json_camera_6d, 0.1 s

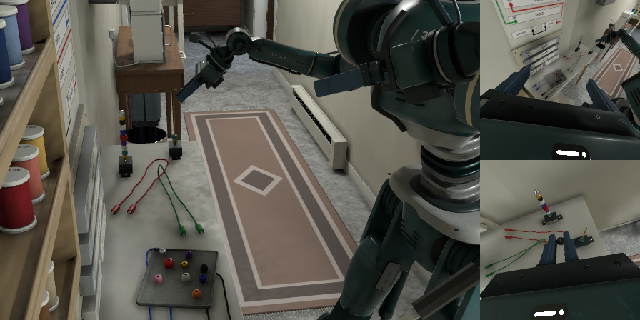R -155 -172 1572, -72 65 24, -7 -42 91, 15. L 145 -102 761, -68 12 72, 69 -22 69, 110. Base. Camera 719, 2 -90 -43
{"right": {"position": [-0.155, -0.172, 1.572], "rotation": [-0.689, -0.636, -0.346, -0.069, -0.419, 0.906], "gripper": 0.015}, "left": {"position": [0.145, -0.102, 0.761], "rotation": [-0.242, -0.968, -0.068, 0.689, -0.221, 0.690], "gripper": 0.110}, "base": [0.000, 0.000, 0.000]}

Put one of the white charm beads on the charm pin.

{"right": {"position": [-0.156, -0.190, 1.609], "rotation": [-0.690, -0.661, -0.293, 0.021, -0.423, 0.906], "gripper": 0.011}, "left": {"position": [0.145, -0.102, 0.761], "rotation": [-0.243, -0.968, -0.068, 0.689, -0.221, 0.690], "gripper": 0.110}, "base": [0.000, 0.000, 0.000]}
